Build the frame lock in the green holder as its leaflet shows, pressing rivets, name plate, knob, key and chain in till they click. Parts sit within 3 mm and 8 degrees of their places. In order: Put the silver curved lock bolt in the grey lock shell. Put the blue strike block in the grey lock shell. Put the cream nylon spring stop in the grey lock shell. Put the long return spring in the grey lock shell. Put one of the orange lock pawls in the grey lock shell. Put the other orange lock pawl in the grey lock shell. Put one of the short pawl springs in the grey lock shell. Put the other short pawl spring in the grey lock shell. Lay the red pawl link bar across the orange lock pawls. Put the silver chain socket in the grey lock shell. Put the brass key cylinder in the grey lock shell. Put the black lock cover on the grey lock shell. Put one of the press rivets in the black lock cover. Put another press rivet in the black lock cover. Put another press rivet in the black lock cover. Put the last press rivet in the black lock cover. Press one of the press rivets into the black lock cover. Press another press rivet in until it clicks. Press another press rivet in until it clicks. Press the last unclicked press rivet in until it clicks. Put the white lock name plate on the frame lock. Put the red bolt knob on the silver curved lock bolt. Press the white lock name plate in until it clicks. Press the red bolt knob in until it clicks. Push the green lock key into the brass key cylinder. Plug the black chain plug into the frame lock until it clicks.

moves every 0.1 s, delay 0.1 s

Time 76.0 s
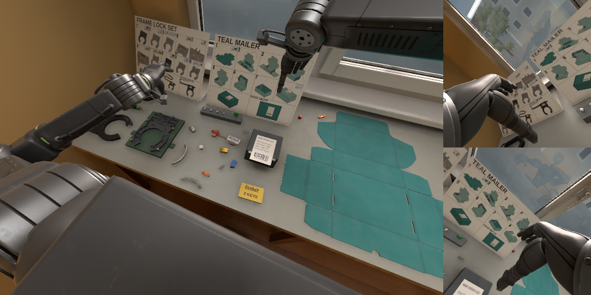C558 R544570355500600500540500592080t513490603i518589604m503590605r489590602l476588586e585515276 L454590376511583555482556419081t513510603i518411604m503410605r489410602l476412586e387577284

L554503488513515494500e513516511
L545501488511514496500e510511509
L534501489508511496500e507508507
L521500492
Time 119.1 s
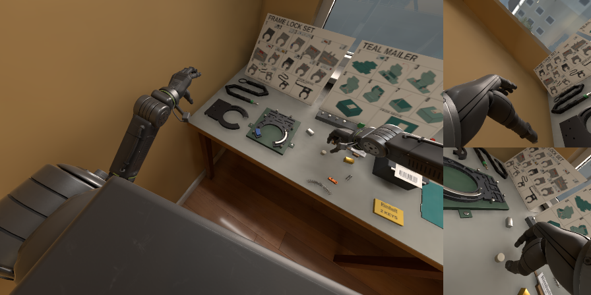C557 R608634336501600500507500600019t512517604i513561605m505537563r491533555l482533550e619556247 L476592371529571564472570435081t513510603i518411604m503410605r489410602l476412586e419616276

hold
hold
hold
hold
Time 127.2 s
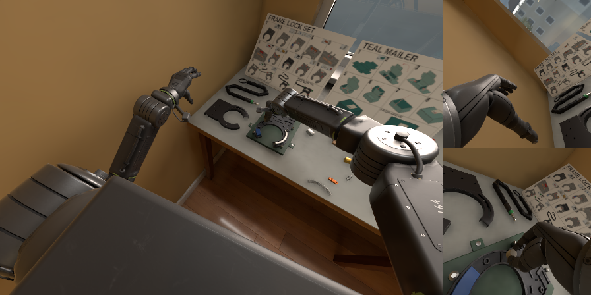C557 R550634374500600500508500600005t513526604i513550605m506538553r492536547l482535543e576565285 L476592371529571564472570435081t513510603i518411604m503410605r489410602l476412586e419616275

hold
hold
hold
R501501498500501500500
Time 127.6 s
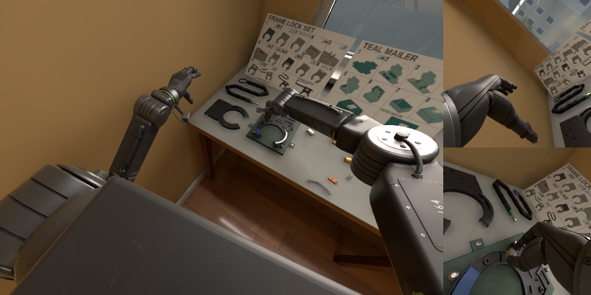C557 R550634374500600500508500600005t514526604i513550605m506538553r492536547l482535543e576565285 L476592371529571564472570435081t513510603i518411604m503410605r489410602l476412586e419616275

R501504497
R500506497
R500507498
R500507498
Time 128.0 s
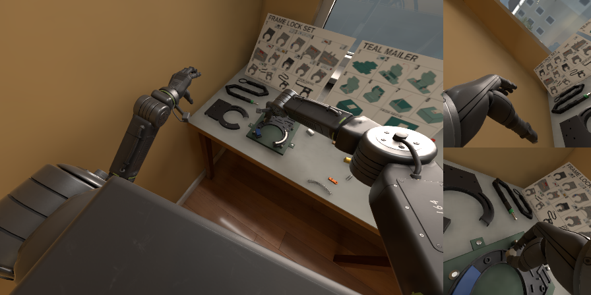C557 R550635374500600500509500600005t514526604i513550605m506538553r492536547l482535543e576566285 L476592371529571564472570435081t513510603i518411604m503410605r489410602l476412586e419616275

R500506498
R500503498
Rt500514496
hold
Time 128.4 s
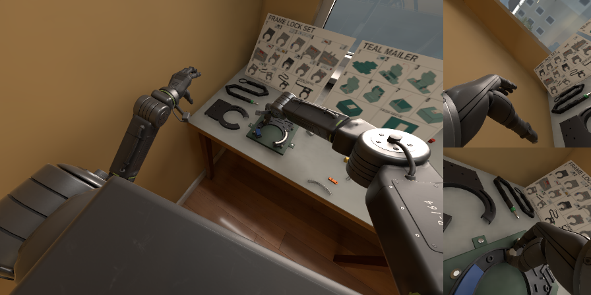C557 R550638374500600500509500600005t514526604i513550605m506538553r492536547l482535543e575567285 L476592371529571564472570435081t513510603i518411604m503410605r489410602l476412586e419616275

hold
Rt500507498i501493498
Rt501500500i500499500
Rt501499500i500501500
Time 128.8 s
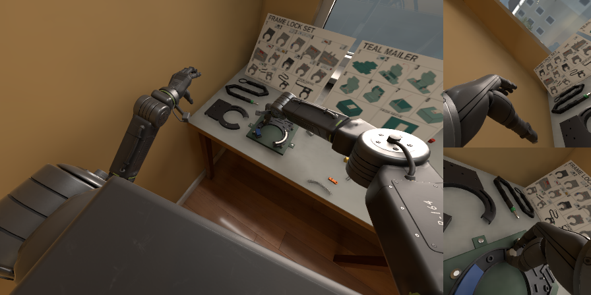C557 R552643372500600500508500600005t514526604i513550605m506538553r492536547l482535543e577573283 L478597368528571564472570435081t513510603i518411604m503410605r489410602l476412586e422621272

Rt501499500i500502500
Rt500498500i500502500
Rt500497500i500503500
Rt499495500i499507500m500499504r500500502l500500501
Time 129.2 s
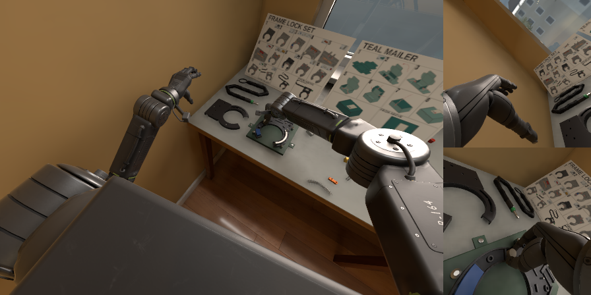C557 R550638374500600500509500600008t514524605i513552605m506538553r492536547l482535543e575567285 L476592371529571564472570435081t513510603i518411604m503410605r489410602l476412586e419616275

Ri499508500m500499503r500499503l501498505
Rt499499500i499508500m500499506r500498504
Rt499501500i500506500m500500504r500499505l500499502
R501498499m500500504l500500501
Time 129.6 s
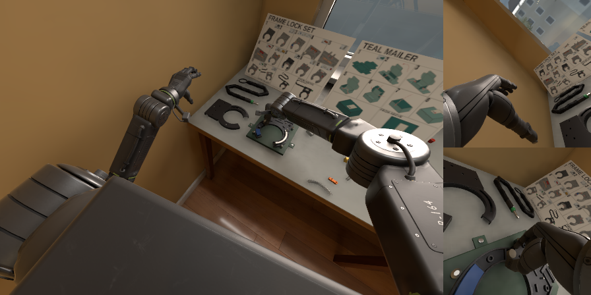C557 R552643372500600500508500600015t514520605i512558605m506537556r492534550l482533547e577573283 L478597368528571564472570435081t513510603i518411604m503410605r489410602l476412586e422621272

R500496499i500502500m500501503r500500504l500500501
R501490499i500499500m500500503r500500502l500500503
R501483498i500497500l500500501
R504478498l500500502e507485502
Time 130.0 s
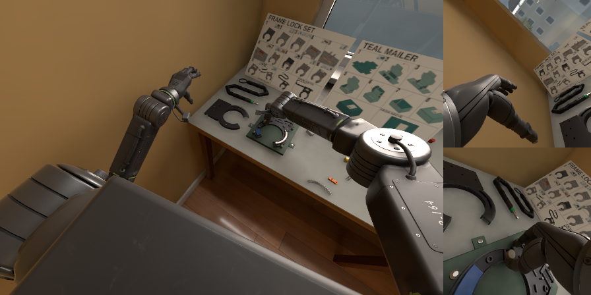C558 R546640373500600500509500600016t513521605i513561605m506537561r492534555l482533549e571570284 L472595370529571564471570435081t513510603i518411604m503410605r489410602l476412586e415620275

R509477498i500497500
R514480497
R515485497499500500500i500499500
R513490497
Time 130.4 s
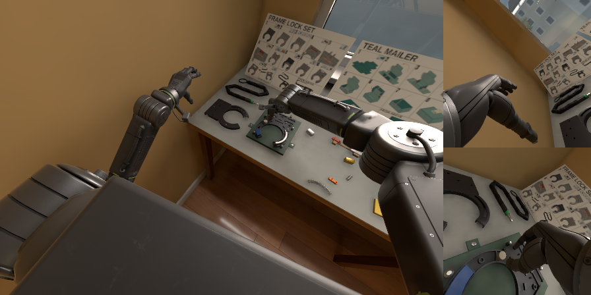C557 R552630374500600500509500600014t513521605i513558605m506537562r492534555l482533550e579562285 L476592371529571564472570435081t513510603i518411604m503410605r489410602l476412586e419616275

hold
hold
hold
R501499499
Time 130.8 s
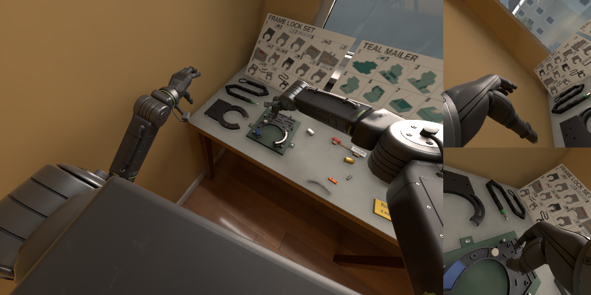C558 R552631372500600499509501600014t513521605i513558605m506537562r492534555l482533550e577564282 L472595370529571564471570435081t513510603i518411604m503410605r489410602l476412586e415620275

hold
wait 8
Rt500497500i500504501m499500503
Rt499489501i501514502m499503517
Rt500478501i504523501m498521536
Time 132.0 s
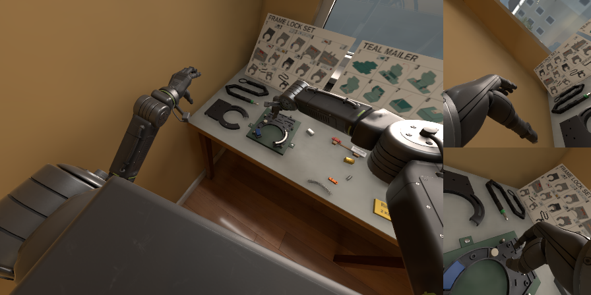C558 R552631372500600499509501600014t513520605i513558605m505537563r492534555l482533550e577564282 L472595370529571564471570435081t513510603i518411604m503410605r489410602l476412586e415620275

Rt500473499i504523499m499540539
Rt500479497i505518497m501549525
Rt500488497i504510497m502533507
Ri503504499m502518500
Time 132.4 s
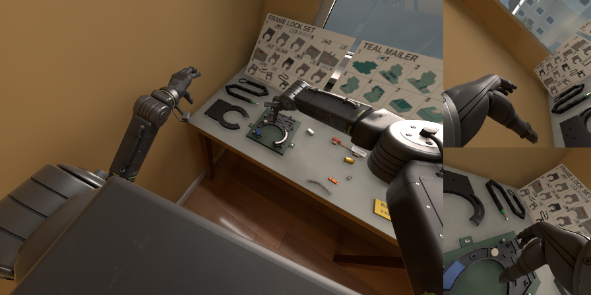C558 R552631372500600499509501600071t513494605i517585606m504572605r492534555l482533550e577564282 L472595370529571564471570435081t513510603i518411604m503410605r489410602l476412586e415620275

hold
Rm500503500
R501498497t500508502i500497501m500497500
R505496490501502500500t500514502i500491501m500490500
